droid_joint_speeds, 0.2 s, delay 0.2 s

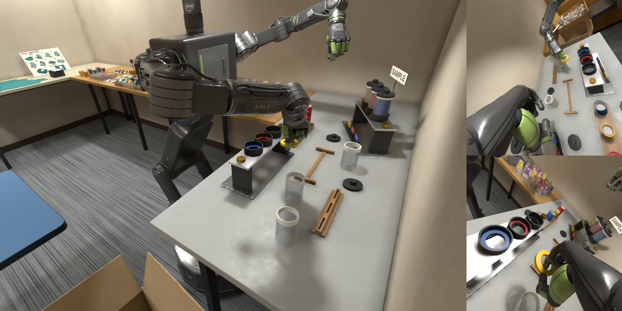R joints 94 35 -105 98 121 -52 -55, 421 -41 175, 1 -1 -100, -26 96 -1, 2, tips 18 33 107, 19 55 108, 7 45 63, -10 43 56, -22 42 51. L joints 134 82 -113 98 125 -82 -44, 401 374 366, 1 -1 -100, -46 89 -1, 9, tips 17 -30 106, 18 -64 108, 6 -43 74, -10 -40 66, -21 -39 60. Torso joints 466. Base. Camera 683 -685 573, -52 67 -53, 81 58 -6

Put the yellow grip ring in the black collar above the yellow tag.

[0.03, -0.39, 0.07, 0.00, 0.14, -0.19, -0.32, 1.00, 0.000, 0.000, 0.000, 0.000, 0.000, 0.000, 0.000, 0.000, 0.000, 0.000, 0.000, 0.000, 0.000, 0.000, 0.000, 0.03, -0.02, 0.02, -0.02, 0.01, -0.04, 0.02, 0.91, 0.000, 0.000, 0.000, 0.000, 0.000, 0.000, 0.000, 0.000, 0.000, 0.000, 0.000, 0.000, 0.000, 0.000, 0.000, -0.018, 0.000, 0.000, 0.00]
